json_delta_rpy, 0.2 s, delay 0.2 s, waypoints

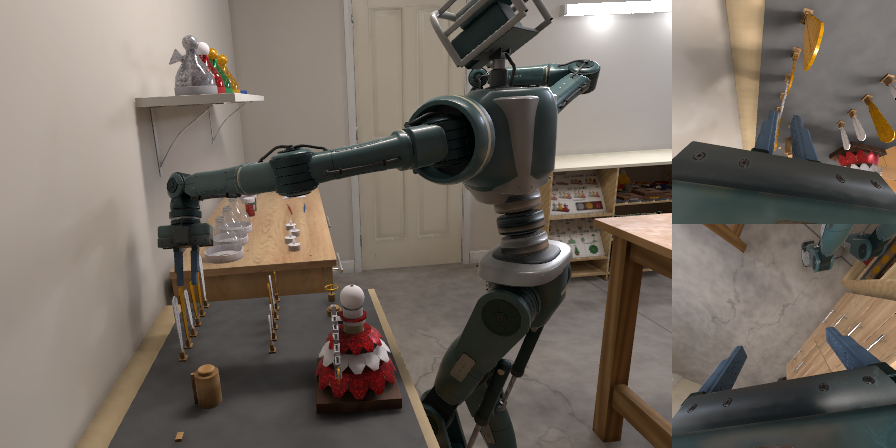R 249 -397 1136, 0 0 -100, 0 100 0, 110. L 478 589 937, -27 29 -92, -71 -71 -1, 20. Base. Camera -394 1105 1306, 62 -74 -26, -77 -63 -5

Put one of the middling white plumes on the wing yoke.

{"right": {"position": {"x": -0.2, "y": 0.1, "z": 0.5}}, "left": {"position": {"x": -6.5, "y": 7.4, "z": -26.8}, "rotation": {"roll": 0.0, "pitch": -0.1, "yaw": 0.0}}, "base": {"forward": 0.1, "left": 0.0, "turn_left": 0.0}}
